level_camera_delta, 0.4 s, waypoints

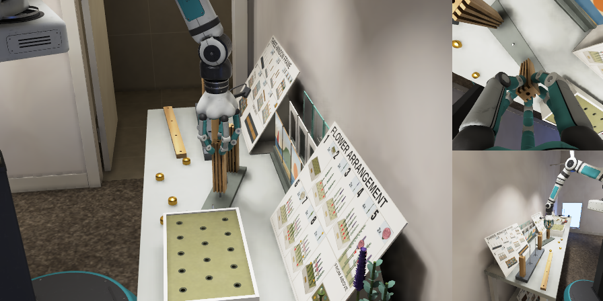R -31 614 1244, 0 100 0, -23 0 -97, 29, tips 0 -19 147, 22 -6 149, 14 20 149, -13 21 149, -22 -6 149. Base. Camera 784, -1 45 89, 100 2 0

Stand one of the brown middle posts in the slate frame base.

R498394527500492501486t500511495i494501498m496491496r502494498l507501498
